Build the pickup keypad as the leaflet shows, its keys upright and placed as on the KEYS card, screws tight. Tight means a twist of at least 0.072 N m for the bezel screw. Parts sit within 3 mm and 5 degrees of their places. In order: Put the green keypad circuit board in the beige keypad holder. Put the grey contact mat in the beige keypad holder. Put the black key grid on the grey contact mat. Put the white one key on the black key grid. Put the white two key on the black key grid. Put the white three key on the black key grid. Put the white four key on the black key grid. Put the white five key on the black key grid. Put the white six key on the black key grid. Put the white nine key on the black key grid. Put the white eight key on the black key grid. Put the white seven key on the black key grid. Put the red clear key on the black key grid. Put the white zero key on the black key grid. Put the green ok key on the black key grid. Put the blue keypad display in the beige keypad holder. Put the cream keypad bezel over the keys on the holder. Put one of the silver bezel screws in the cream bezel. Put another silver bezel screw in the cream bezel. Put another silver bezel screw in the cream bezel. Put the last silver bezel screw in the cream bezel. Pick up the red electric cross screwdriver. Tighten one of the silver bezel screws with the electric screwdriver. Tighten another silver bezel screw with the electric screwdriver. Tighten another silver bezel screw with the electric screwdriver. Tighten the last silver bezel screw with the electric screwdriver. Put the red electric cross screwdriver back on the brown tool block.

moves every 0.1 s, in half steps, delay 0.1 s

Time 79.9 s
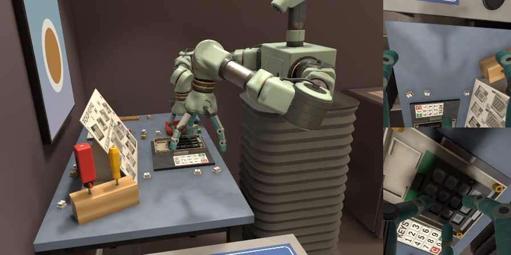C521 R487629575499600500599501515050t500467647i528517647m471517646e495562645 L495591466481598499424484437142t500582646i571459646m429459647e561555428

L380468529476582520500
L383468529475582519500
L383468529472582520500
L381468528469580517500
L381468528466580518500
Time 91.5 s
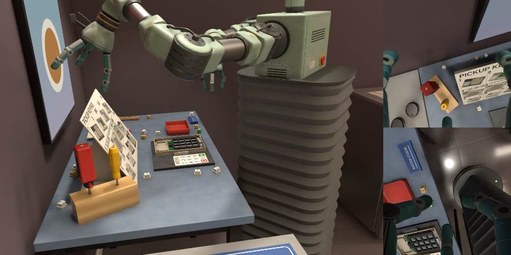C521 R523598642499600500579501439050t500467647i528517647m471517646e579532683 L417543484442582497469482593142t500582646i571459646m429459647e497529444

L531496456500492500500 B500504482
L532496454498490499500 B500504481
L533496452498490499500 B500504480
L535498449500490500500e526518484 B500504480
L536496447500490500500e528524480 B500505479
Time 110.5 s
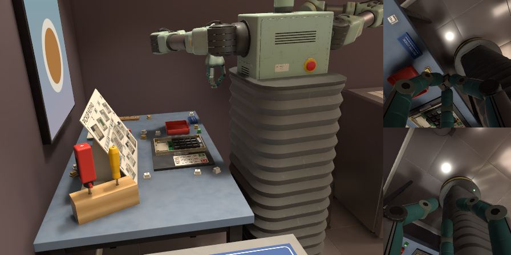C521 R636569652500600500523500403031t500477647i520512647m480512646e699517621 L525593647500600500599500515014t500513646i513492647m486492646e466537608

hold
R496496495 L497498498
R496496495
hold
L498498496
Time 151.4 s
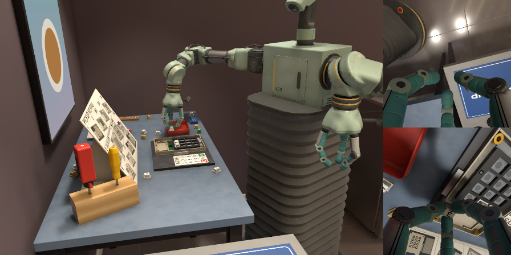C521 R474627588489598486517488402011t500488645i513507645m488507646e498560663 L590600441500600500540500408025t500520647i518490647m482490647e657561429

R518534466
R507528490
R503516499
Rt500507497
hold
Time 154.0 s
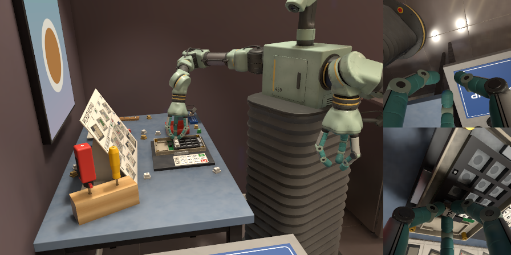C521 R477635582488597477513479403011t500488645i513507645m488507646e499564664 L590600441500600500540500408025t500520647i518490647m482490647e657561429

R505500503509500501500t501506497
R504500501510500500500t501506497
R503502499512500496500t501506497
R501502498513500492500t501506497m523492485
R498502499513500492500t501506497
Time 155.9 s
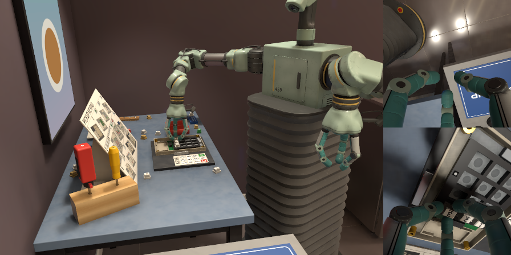C521 R477636582493599488512489401018t500484645i516509646m485509646e494563657 L590600441500600500540500408025t500520647i518490647m482490647e657561429

Rt500498501i500500501m498501501
Rt500498501
Rt500497501
R502494501m499501500
R502492501
R502482501
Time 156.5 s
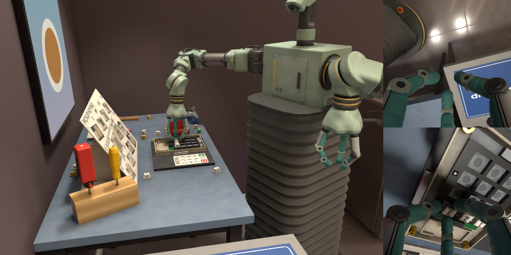C521 R477635582493599488512489401022t500481646i517510646m483510646e494563657 L590600441500600500540500408025t500520647i518490647m482490647e657561429

R500468500t500499500i501501500m499500500
R496460485502496501500m499500500
R488460458504490501500t500499500
R477470424509480501500e451480408
R467482392513474499500e440478371 Le499496497
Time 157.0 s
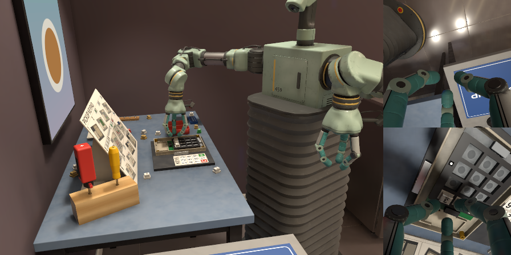C521 R476629579493599489516491402025t500480646i518510646m482510646e493561655 L590599441500600500540500408025t500520647i518490647m482490647e657561429

R463492375514468500500
R459498365514466500500
R460498363514466500500t500499500
R460496363514466500500
R459496365516466499500
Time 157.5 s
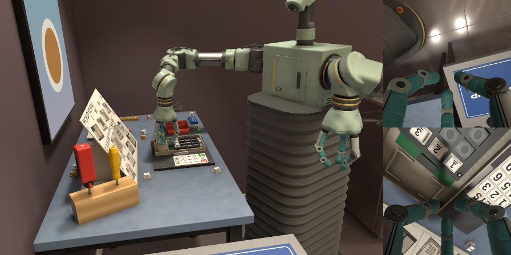C521 R467628552495600498538500407025t500479646i518510646m482510646e482558626 L590600441500600500540500408025t500520647i518490647m482490647e657560429

R459496365516466499500
R459498365514466497500
R460498371512466496500
R462498382511470498500
R469498404508474498500
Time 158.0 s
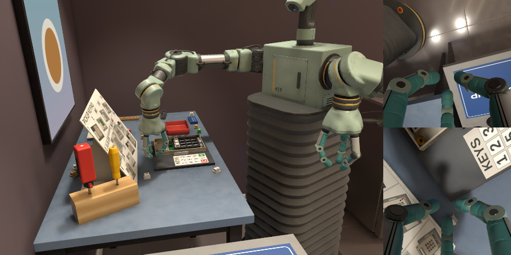C521 R458628525498600509559508420026t500479646i518510646m482510646e482556589 L590600441500600500540500408025t500520647i518490647m482490647e657560429

R478496429506482499500
R488496460503488499500
hold
hold
hold
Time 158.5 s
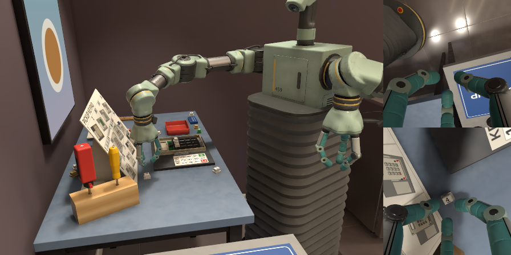C521 R454628512498599512568510427026t500479646i518510646m482510646e489558567 L590600441500600500540500408025t500520647i518490647m482490647e657560429

hold
hold
hold
hold
R503498507
hold
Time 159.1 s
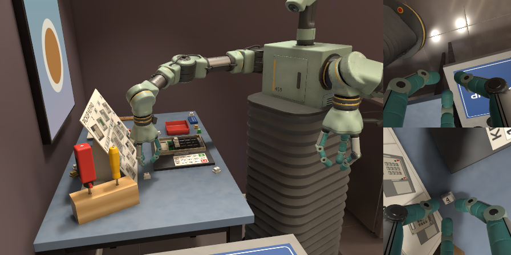C521 R454628512497599512568511427026t500479646i518510646m482510646e489558567 L590600441500600500540500408025t500520647i518490647m482490647e657560429

hold
hold
R502512504500502500500t500498500i502501500m497502500
R502528501
R503550502500502500500i502501500
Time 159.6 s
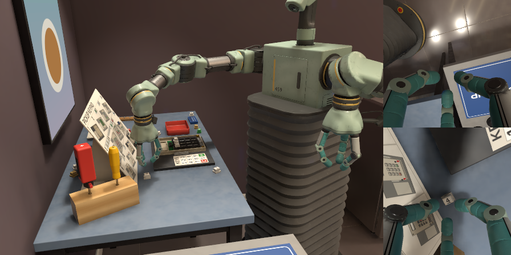C521 R454629513497599512568511427026t500478646i518511646m482510646e489558567 L590600441500600500540500408025t500520647i518490647m482490647e657560429

R502560501499502502500
R503556502
R503542502
R502522504
R502510504
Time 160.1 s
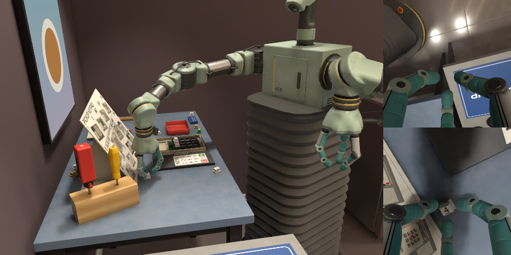C521 R454640512497599512567511426031t500477646i520512646m479512646e490565566 L590600441500600500540500408025t500520647i518490647m482490647e657560429

hold
hold
hold
Rt500503500i497498500m503498500
Rt500510500i492495500m509495500
R502496504t500502499i495497498m504497498
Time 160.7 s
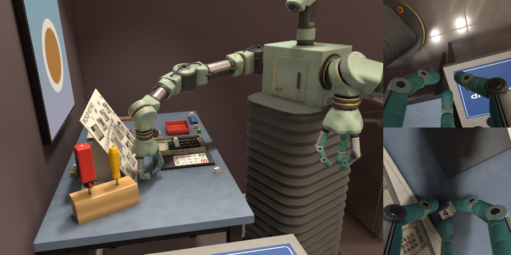C521 R454641512497599512567511426028t500478646i519511647m480511646e490566566 L590600441500600500540500408025t500520647i518490647m482490647e657560429

Rt500501501i498499500m502499500
Rt500500501i499500500m501500500
Rt500507498i492496497m508496497
Rt500513494i485491492m515491492
Rt500500501i500500501m499500501
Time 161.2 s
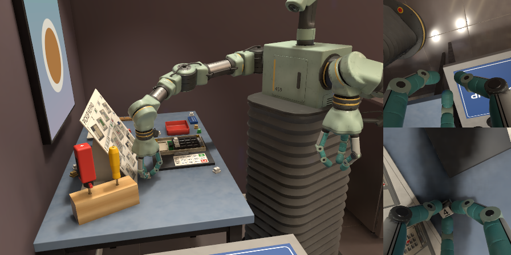C521 R454641512497599512567511426013t500484646i511507645m487508645e490566566 L590600441500600500540500408025t500520647i518490647m482490647e657560429

Rt500504498i497498498m504497498
Rt500510495i490494494m511493493
Rt500515492i485491490m516489489
Rm516490490
Rt500513494i487492492m515490491
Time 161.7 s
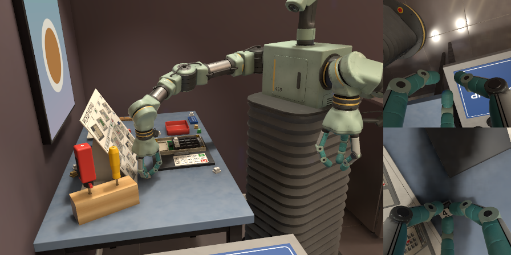C521 R454641512497599512567511426011t500485645i510506644m488508645e490566566 L590600441500600500540500408025t500520647i518490647m482490647e657560429

hold
hold
Rm514489491
R502494504
R502478504
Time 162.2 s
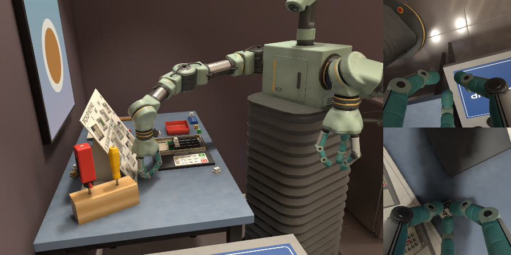C521 R454641512497599512567511426011t500485646i510506644m488508645e490566566 L590600441500600500540500408025t500520647i518490647m482490647e657560429

R504460508500498500500
R513452526497484501500
R526456550496466499500
R540468576493446500500
R550476593490434500500
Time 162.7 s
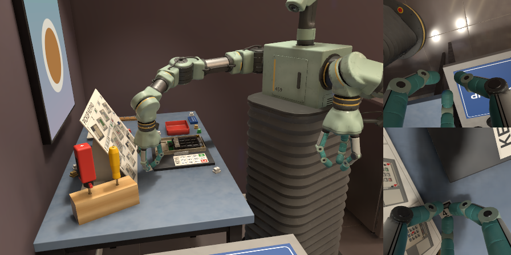C521 R456634516495599510574510434011t500485646i510506644m488508645e487561572 L590600440500600500540501408025t500520647i518490647m482490647e657560429

R556480602491426503500t500513493i488493493m514488491
R562482608491422503500
R563482609491418506500
R562482611493418507500
R562482611495418511500
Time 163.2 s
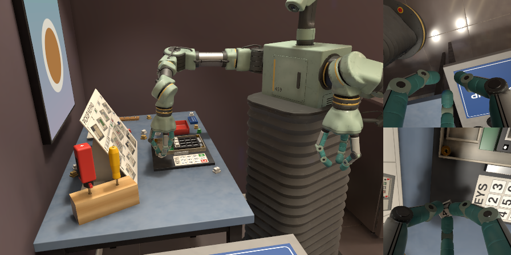C521 R468630537489599499598510481011t500485646i509506644m487507645e480554603 L590600441500600500540500408025t500520647i518490647m482490647e657560429

R562484611496418512500
R562484611497418515500
R560484610497420515500
R557488600499426516500e533488615
R549496587500436514500
